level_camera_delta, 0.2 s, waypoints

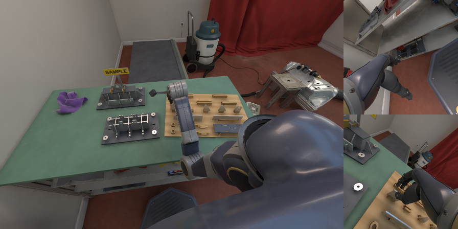R -6 518 504, -1 99 11, -11 -11 99, 15, tips 15 32 124, 24 62 125, 6 62 125, -10 41 66, -21 39 60. L -267 982 -149, 0 100 0, 47 0 -88, 96, tips 15 12 123, 21 -106 124, 4 -106 125, -13 -107 122, -28 -104 102. Base. Head -28 52. Camera 1504, 0 79 61, 100 0 0

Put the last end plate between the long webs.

R521511509500512500499t500500500i500500500m500499500r500500499l500500500 L500500500 B500500500 E501500
